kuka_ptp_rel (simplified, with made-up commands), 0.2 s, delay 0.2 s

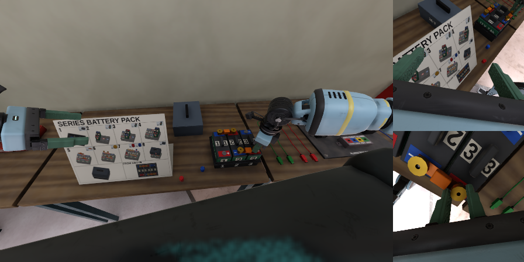R joints 111 69 -116 119 -98 71 9, 382 -346 132, 1 0 -100, 67 -75 1, 26. L joints 48 68 -19 118 -74 64 -29, 446 259 335, 36 -74 -57, -90 -43 -1, 110. Torso joints 493. Base. Camera 122 -17 614, 64 -14 -75, -22 -98 0

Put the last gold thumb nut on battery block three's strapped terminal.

R: PTP_REL {A1 -0.42, A2 -0.01, A3 0.63, A4 0.09, A5 0.18, A6 0.52, A7 -20.27}
R: GRIP(40.6)
L: PTP_REL {A1 -0.47, A2 0.40, A3 0.36, A4 0.22, A5 0.34, A6 -0.26, A7 -0.20}
